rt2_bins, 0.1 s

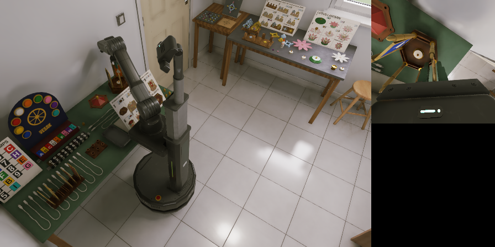R 667 -322 175, 0 0 -100, 55 -83 0, 19. Base. Camera -686 750 1469, 33 -53 -78, -84 -54 1

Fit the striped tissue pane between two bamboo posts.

0 128 128 133 128 128 128 211 128 128 128
